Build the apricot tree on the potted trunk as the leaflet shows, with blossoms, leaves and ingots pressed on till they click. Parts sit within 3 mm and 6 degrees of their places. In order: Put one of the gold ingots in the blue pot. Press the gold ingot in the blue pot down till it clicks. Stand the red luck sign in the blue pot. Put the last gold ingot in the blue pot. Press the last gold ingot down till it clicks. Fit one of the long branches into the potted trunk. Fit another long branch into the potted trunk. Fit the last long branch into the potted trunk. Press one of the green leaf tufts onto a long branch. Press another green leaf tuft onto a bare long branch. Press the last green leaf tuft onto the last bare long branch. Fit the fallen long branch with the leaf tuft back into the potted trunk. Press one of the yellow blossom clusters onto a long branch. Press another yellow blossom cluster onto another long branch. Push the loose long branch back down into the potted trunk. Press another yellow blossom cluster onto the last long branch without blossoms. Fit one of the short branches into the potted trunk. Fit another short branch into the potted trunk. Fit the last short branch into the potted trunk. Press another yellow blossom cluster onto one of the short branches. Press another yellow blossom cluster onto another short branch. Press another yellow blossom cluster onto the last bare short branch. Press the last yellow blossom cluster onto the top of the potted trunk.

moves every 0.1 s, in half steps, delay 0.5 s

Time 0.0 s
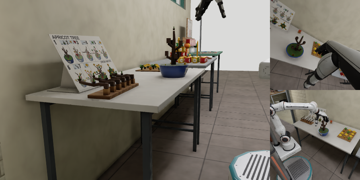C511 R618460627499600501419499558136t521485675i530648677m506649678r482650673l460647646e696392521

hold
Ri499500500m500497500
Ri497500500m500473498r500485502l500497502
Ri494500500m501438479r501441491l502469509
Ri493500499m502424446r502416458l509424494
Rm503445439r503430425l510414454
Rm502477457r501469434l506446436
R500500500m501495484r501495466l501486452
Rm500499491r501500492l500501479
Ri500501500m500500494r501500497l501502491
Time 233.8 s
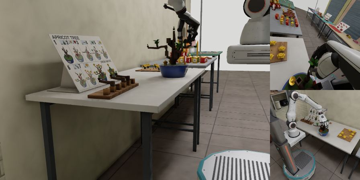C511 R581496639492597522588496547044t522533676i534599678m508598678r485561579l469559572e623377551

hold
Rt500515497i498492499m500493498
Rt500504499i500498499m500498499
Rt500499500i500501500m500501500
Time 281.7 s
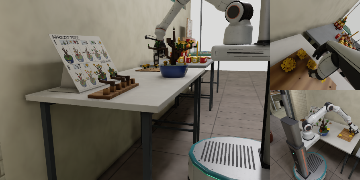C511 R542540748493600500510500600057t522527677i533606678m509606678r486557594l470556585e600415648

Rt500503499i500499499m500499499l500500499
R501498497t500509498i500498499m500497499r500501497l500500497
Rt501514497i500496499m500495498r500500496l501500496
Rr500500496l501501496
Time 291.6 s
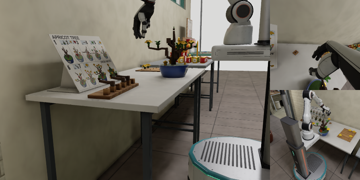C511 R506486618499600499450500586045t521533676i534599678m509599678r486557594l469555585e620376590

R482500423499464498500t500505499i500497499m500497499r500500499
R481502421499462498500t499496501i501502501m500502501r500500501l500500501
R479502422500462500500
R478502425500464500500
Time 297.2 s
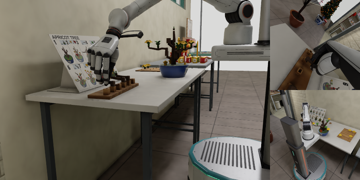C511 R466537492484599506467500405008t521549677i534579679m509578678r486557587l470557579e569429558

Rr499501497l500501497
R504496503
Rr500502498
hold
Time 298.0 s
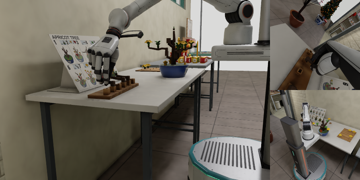C511 R466537493484598506467500405008t521549677i534579679m509578678r486560580l469559572e569428558

R505448504500504500500i497486494
R509446511500512500500
R516442521502520499500
R525436532502528499500
R532432540501536502500
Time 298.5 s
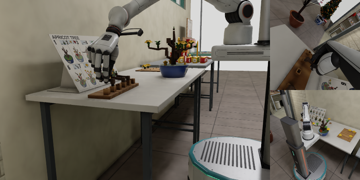C511 R466532493484599506467500406008t521549677i534578679m509578678r486561580l469559572e571425558

R534432545501538502500
R536436544502538499500
R534442545503538498500
R533446543504536500500
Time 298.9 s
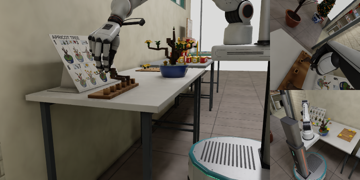C511 R468520496485599507456500410007t521549677i534578678m509578678r486561580l469559572e577412560

R533446546504536500500
R534450545504536500500
R535454547503536498500
R536456548503536498500
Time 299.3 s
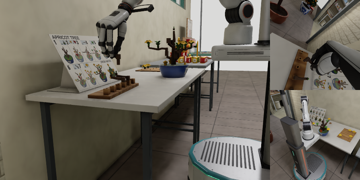C511 R476506506487599510432499426007t521549677i534578678m509578678r486561580l469559572e590397564

R536458551504538500500
R538462552504540500500
R538466552504538500500
R541468553503538498500
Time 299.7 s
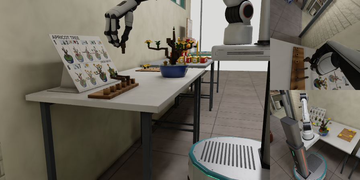C511 R483496516490599514415499448007t521549677i534578678m509578678r486561580l469559572e601387568

R541472553503538498500t505526491r499501499
R541478553503538498500
R544480553503538498500
R546482552505538497500
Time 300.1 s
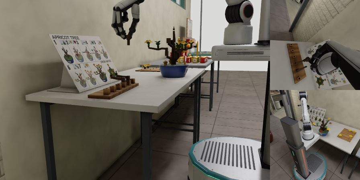C511 R491487527495599516403499475007t521549677i534578678m509578678r486561580l469559572e611381572

R546484552505538497500
R545484551503538498500
R547486551503538498500
R550488552503538498500
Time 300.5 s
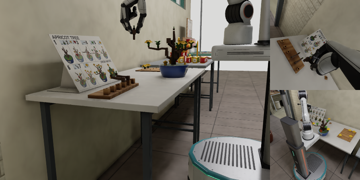C511 R500482538500599516400499503007t521549677i534578678m509578678r485561579l469559572e620377575

R549490550503540498500
R552492551503540498500
R552492551503538498500
R553494553503538496500
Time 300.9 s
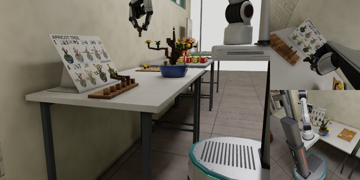C511 R510478549505599516405500531007t521549677i534578678m509578678r485561579l469559572e626375578

R553496553503538496500
R555498554503538496500
R556500555503540496500
R557502557503538496500
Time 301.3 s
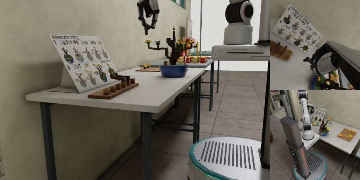C511 R521477560509599514418499558007t521549677i534578678m509578678r485561579l469559572e631374581

R559502556503538498500
R560502558503540498500
R560502558503540496500
R561504560501538497500
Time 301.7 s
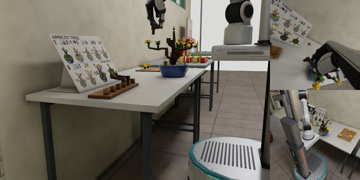C511 R533476571513599510438500578007t521549677i534578678m509578678r485561579l469559572e636373583

R560506558501538497500
R561506560503540496500
R558506559503538496500
R561506560503538496500
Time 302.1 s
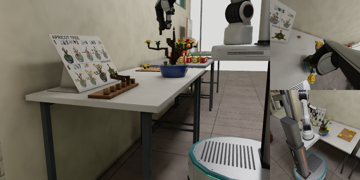C511 R545477583516599507464500593007t521549677i534578678m509578678r485561579l469559572e641373586

R562504561503540496500t505527491i497485495m499490496
R558504559501538497500
R554506555501536497500
R548504549503532496500
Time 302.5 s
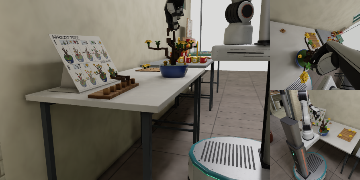C511 R559478596518598501492500600007t521549677i534578678m509578678r485561579l469559572e646372588

R535502538503524498500
R523500524503514498500
R511500512503506496500
Ri496484493
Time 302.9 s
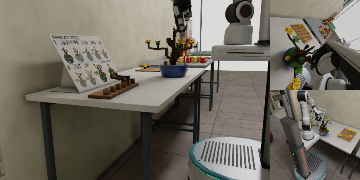C511 R571480608518598495521501598007t521550677i534578679m509579679r485561579l469559572e652373589

hold
hold
hold
hold
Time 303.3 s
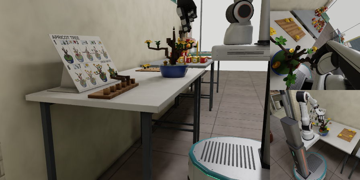C511 R578480615517598493536500593007t521550677i534578679m509579679r485561579l469559572e653373588

R500500500
R498502501
hold
hold
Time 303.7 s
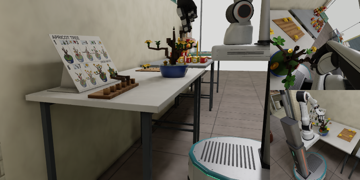C511 R578480616518598494536499593007t521550677i534578678m509579679r485561579l469559572e652373588

hold
R505508504498504501500t506527491
R508516509496506500500
R507518508496504500500
R502516503
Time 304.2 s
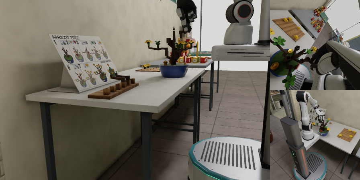C511 R578481616518598494536499593007t521550677i534578678m509579679r485561579l469559572e652373588

R501510502
hold
hold
R500500500
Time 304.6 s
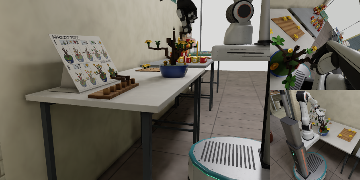C511 R579483617518598491538501592007t521550677i534578678m509579679r485561579l469559572e651372588

R500504500
R501508502499500498500
R501510502
R500512500
R502512499
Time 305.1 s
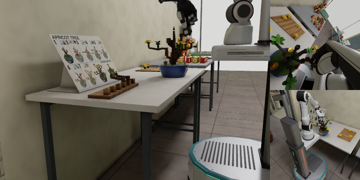C511 R579485617518598491538502592007t521550677i534578678m509579679r485561579l469559572e650372588

R503510501
R501510502
R503510501502500503500
R503508501503500505500
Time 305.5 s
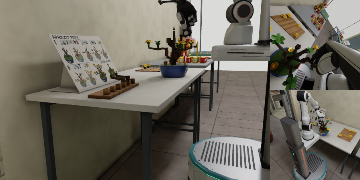C511 R578487617519598490538502592007t521550677i534578678m509579679r485561579l469559572e648372588

hold
hold
Rt507527490
hold
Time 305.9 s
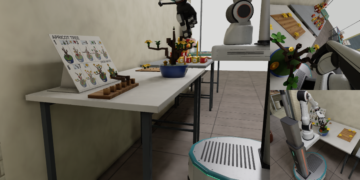C511 R578489617518598491539502592007t521550677i534578678m509579679r485561579l469559572e647372588

Rt504517495i497490496m500494497
Rt500503499i500498499m500499499
Rt500499500i500501500m500501500l500500501
Rt500498500i500501500m500501500l500500501
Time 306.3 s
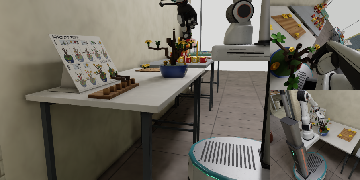C511 R579490617516598492538501592007t521549677i534578678m509579679r485561579l469559572e648372588

Rt500498500i500502500m500502500l501500500
Rt500498500i500502500m500503500l501500500
Rt501495500i500508500m500507500r500498503l501498503
Rt500497500r501496505l500499504
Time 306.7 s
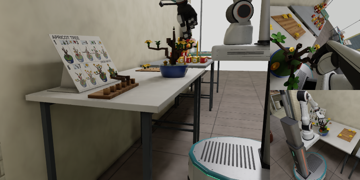C511 R578490617517598492538501592009t521548677i534579678m509579679r485561579l469559572e648372588

Rt500501499i499505499m500504499r500497509l501497507
Rr500500506l501499504
Rt500502500r500500504
Rt500501500r500500503l501500502
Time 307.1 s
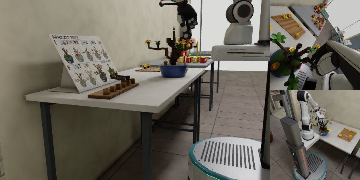C511 R578490617517598492538501592015t521546677i534581679m509582679r485561579l469559573e648372588

Rr500500503
Rr500500503l500500502
Rr500500503l500500502
R502494499t500494500i500505500m500505500l500500502
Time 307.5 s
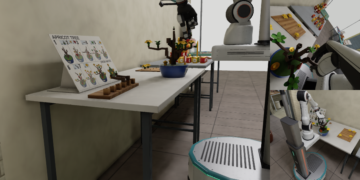C511 R578490617517598492538501592021t521545676i533587678m509587678r486558588l469557579e648372588

R503478501t500491500i500508500m500508500r500499502l501500502
R500464500500498500500l501499502
R499460498500494500500m500504500
R496460493500486500500
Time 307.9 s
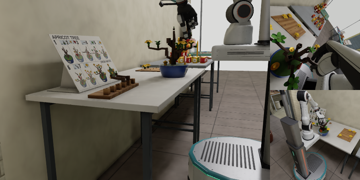C511 R578490617517598492538501592020t521546676i533587678m509587678r486558592l469556582e648372588

R488460484501476502500
R482462476501468502500
R478466473499464503500
R475472473499464503500
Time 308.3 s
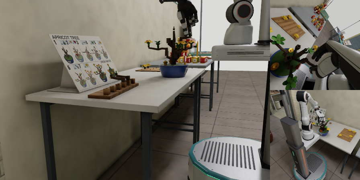C511 R578484616516598492536501593037t521537676i533595678m509595678r486557594l470556584e652373588

R474474471499464503500
R473476469499462503500
R474478471499462503500
R474480471497464504500
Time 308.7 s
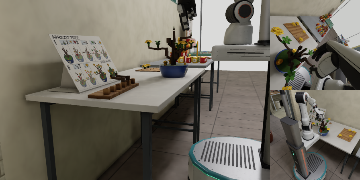C511 R575475612516599497514501599037t521537676i533595678m509596678r486557594l470555585e660373590

R474480471497464502500
R474482471497462502500
R472484470497462504500
R472486470497464504500
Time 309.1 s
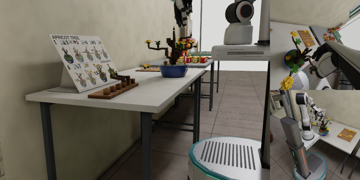C511 R569470605515599502485500599037t521537676i533595678m509596678r486557594l470555585e665374592

R470488471496464505500
R470490471496464505500
R469492469497462504500
R468494468497462502500
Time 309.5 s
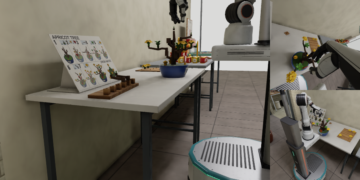C511 R563466598513599505458501591037t521537676i533595678m509596678r486557594l470555585e668375595

R466498469495464503500
R463502471496464505500
R462504469496462505500
R461506467495464503500
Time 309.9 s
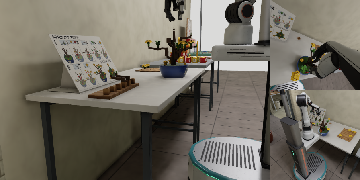C511 R556464591510599508434501575037t521537676i533595678m509596678r486557594l470555585e670376596

R457510469495464503500
R456512470495462503500
R457512469493464504500
R457512469493464504500
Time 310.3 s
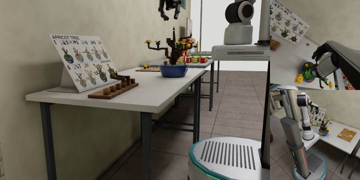C511 R547464584507599509415501553037t521537676i533595678m509596678r486557594l470555585e669376596

R455516468495464503500
R454520466495464503500
R453528465495464503500
R451532461493464504500
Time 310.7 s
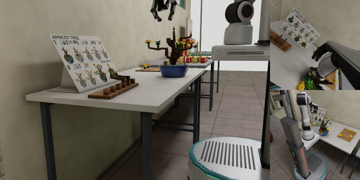C511 R537466576504600508404502527037t521537676i533595678m509596678r486557594l470555585e664374593

R450538460493464504500
R449542458494464501500
R449546455494464501500
R448548453494464501500
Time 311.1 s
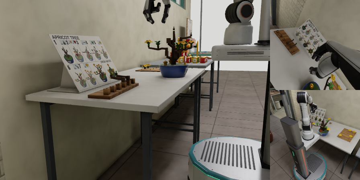C511 R527471568502600507400502498037t521537676i533595678m509596678r486557594l470555585e654373590

R447552452494464501500
R446554450492464502500
R446556450492464502500
R445558448494464501500
